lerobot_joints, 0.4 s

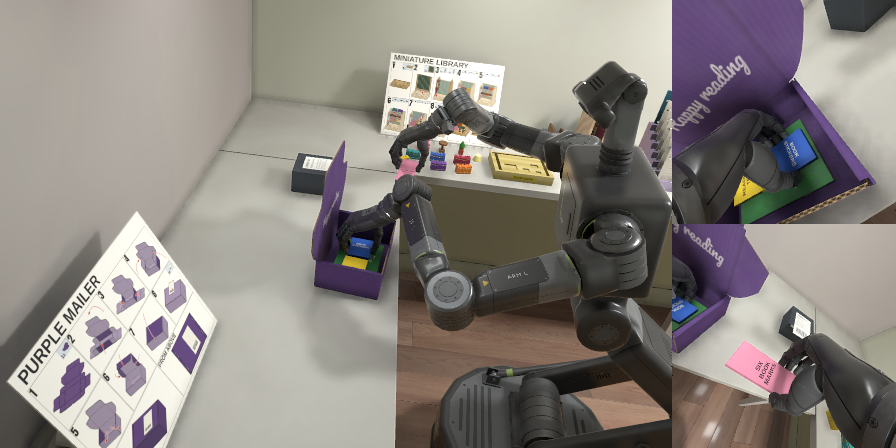R joints 77 53 -46 122 57 -98 54, 501 -236 933, 2 0 -100, 100 -2 2, 41, tips 14 14 124, 21 70 125, 5 70 125, -12 69 121, -27 72 109. L joints 76 18 -68 96 33 -90 64, 577 18 812, 2 0 -100, -100 3 -2, 52, tips 15 -10 124, 21 -77 125, 4 -77 124, -12 -76 122, -27 -74 109. Torso joints 180. Base. Camera 463 1190 1658, 13 -82 -56, -97 -21 9
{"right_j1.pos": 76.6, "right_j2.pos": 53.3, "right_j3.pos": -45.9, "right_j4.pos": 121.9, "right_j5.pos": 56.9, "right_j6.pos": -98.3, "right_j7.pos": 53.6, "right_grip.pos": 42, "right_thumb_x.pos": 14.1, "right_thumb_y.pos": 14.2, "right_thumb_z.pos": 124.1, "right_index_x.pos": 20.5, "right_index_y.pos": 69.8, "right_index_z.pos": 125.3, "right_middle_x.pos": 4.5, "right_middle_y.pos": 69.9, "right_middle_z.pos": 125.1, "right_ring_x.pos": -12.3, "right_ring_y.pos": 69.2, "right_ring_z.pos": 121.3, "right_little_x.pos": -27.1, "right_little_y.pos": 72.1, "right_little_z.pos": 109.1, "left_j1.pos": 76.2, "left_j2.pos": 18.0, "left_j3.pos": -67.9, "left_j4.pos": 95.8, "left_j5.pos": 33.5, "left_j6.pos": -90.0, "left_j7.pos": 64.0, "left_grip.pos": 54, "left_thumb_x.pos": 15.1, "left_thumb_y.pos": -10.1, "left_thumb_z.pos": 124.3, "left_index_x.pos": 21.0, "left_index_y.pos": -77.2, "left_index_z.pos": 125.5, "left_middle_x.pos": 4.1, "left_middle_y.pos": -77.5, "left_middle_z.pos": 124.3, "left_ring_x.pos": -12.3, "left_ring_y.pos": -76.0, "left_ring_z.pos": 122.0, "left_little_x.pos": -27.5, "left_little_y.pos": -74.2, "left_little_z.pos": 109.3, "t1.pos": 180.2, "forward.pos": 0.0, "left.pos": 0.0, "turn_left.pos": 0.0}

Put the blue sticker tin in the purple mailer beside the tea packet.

{"right_j1.pos": 76.6, "right_j2.pos": 53.3, "right_j3.pos": -45.9, "right_j4.pos": 121.9, "right_j5.pos": 56.9, "right_j6.pos": -98.3, "right_j7.pos": 53.6, "right_grip.pos": 27, "right_thumb_x.pos": 13.7, "right_thumb_y.pos": 33.3, "right_thumb_z.pos": 121.1, "right_index_x.pos": 20.2, "right_index_y.pos": 60.1, "right_index_z.pos": 123.3, "right_middle_x.pos": 4.8, "right_middle_y.pos": 64.0, "right_middle_z.pos": 123.2, "right_ring_x.pos": -12.7, "right_ring_y.pos": 66.4, "right_ring_z.pos": 120.8, "right_little_x.pos": -27.0, "right_little_y.pos": 72.0, "right_little_z.pos": 109.0, "left_j1.pos": 76.2, "left_j2.pos": 18.0, "left_j3.pos": -67.9, "left_j4.pos": 95.8, "left_j5.pos": 33.4, "left_j6.pos": -90.0, "left_j7.pos": 64.1, "left_grip.pos": 65, "left_thumb_x.pos": 14.9, "left_thumb_y.pos": -3.8, "left_thumb_z.pos": 124.3, "left_index_x.pos": 21.1, "left_index_y.pos": -84.9, "left_index_z.pos": 125.5, "left_middle_x.pos": 4.1, "left_middle_y.pos": -84.3, "left_middle_z.pos": 124.5, "left_ring_x.pos": -12.3, "left_ring_y.pos": -84.4, "left_ring_z.pos": 121.9, "left_little_x.pos": -27.5, "left_little_y.pos": -83.5, "left_little_z.pos": 109.3, "t1.pos": 180.2, "forward.pos": 0.1, "left.pos": 0.0, "turn_left.pos": 0.0}
